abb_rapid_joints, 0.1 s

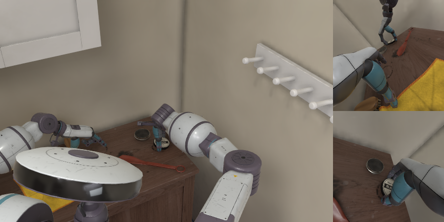R joints 112 15 -92 68 -122 56 -131, 937 80 861, -1 1 -100, 97 26 0, 68, tips 21 14 153, 30 101 155, 6 103 155. L joints 67 59 -35 95 88 -54 -28, 776 350 872, 13 -15 -98, -69 69 -20, 90, tips 15 19 149, 22 -129 153, 8 -55 93. Torso joints 407. Camera -356 -306 1992, 79 22 -58, 27 -96 1
T_ROB_R: MoveAbsJ [111.5,15.3,-92.3,68.5,-122.2,55.7,-131.2], vmax, fine, tool0;
T_ROB_R: g_MoveTo 67.9;
T_ROB_R: Set_thumb [21.5,13.7,153.2];
T_ROB_R: Set_index [29.7,100.5,154.8];
T_ROB_R: Set_middle [5.6,103.4,154.7];
T_ROB_L: MoveAbsJ [67.2,59.2,-35.3,95.2,88.1,-54.3,-28.4], vmax, fine, tool0;
T_ROB_L: g_MoveTo 90.4;
T_ROB_L: Set_thumb [15.4,18.8,149.4];
T_ROB_L: Set_index [21.9,-129.3,152.8];
T_ROB_L: Set_middle [8.0,-54.6,93.4];
Set_torso [407.0];

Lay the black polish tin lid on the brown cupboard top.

T_ROB_R: MoveAbsJ [111.5,15.3,-92.3,68.5,-122.2,55.6,-131.2], vmax, fine, tool0;
T_ROB_R: g_MoveTo 54.2;
T_ROB_R: Set_thumb [21.5,14.2,153.2];
T_ROB_R: Set_middle [5.7,103.5,154.7];
T_ROB_L: g_MoveTo 70.4;
T_ROB_L: Set_thumb [21.3,3.7,153.2];
T_ROB_L: Set_index [21.8,-115.6,154.5];
T_ROB_L: Set_middle [8.0,-54.6,93.3];
